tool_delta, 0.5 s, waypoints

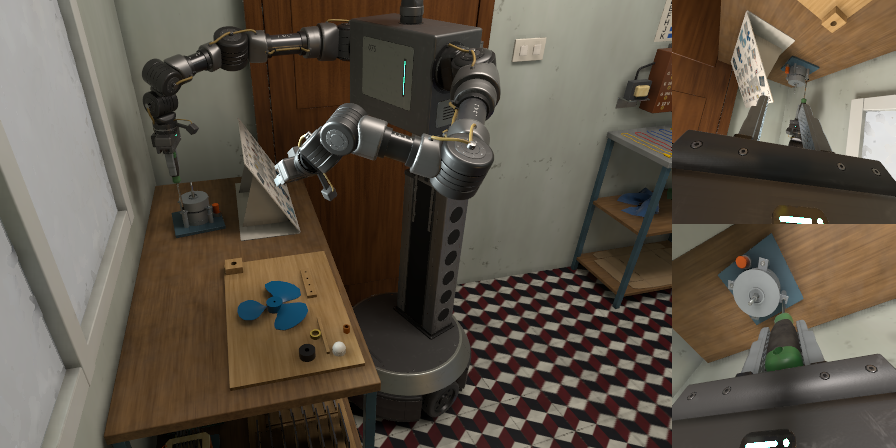R -506 617 1362, 0 100 0, 6 0 -100, 33. L -125 515 1069, -45 62 64, -82 0 -57, 40. Base. Camera 842, -1 52 86, 100 2 0

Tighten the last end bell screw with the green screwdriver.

R500502492500500439487 L500500501500500500500 B500500500
